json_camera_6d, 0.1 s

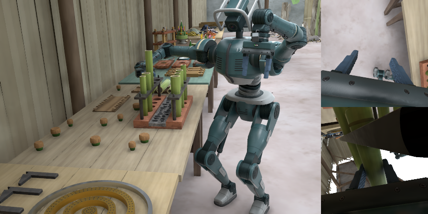R -59 -178 1871, 32 27 -91, 95 -14 29, 39. L 359 -125 1268, -8 98 18, -76 -18 62, 77. Base. Camera 1350, -5 -95 -30
{"right": {"position": [-0.059, -0.178, 1.871], "rotation": [0.045, 0.954, 0.296, 0.946, -0.136, 0.293], "gripper": 0.039}, "left": {"position": [0.359, -0.125, 1.268], "rotation": [-0.642, 0.086, -0.762, -0.763, -0.176, 0.622], "gripper": 0.077}, "base": [0.000, 0.000, 0.000]}

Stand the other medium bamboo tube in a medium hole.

{"right": {"position": [-0.059, -0.172, 1.872], "rotation": [0.045, 0.949, 0.313, 0.948, -0.139, 0.287], "gripper": 0.000}, "left": {"position": [0.358, -0.125, 1.267], "rotation": [-0.642, 0.086, -0.762, -0.763, -0.176, 0.622], "gripper": 0.077}, "base": [0.000, 0.000, 0.000]}
